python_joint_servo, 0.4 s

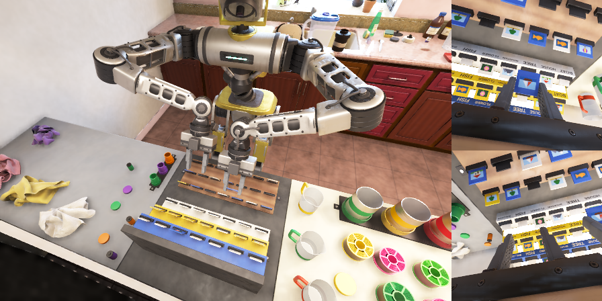R joints 100 22 -114 122 -125 76 -71, 417 -50 143, 52 0 -85, 0 100 0, 46. L joints 96 31 -113 117 56 -70 96, 447 91 120, 46 0 -89, 0 100 0, 38. Torso joints 395. Base. Camera 768 196 714, -60 -23 -76, -32 95 -3
right.servo_j([1.738, 0.385, -1.987, 2.134, -2.190, 1.327, -1.234])
right.gripper.move(0.046)
left.servo_j([1.671, 0.540, -1.980, 2.048, 0.969, -1.223, 1.682])
left.gripper.move(0.038)
torso.move(0.395)
base.move(0.000, 0.000, 0.000)

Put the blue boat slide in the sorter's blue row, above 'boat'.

right.servo_j([1.620, 0.059, -1.965, 1.878, -2.203, 1.373, -1.148])
left.servo_j([1.752, 0.652, -1.979, 1.810, 1.153, -1.077, 1.311])
left.gripper.move(0.034)
torso.move(0.392)
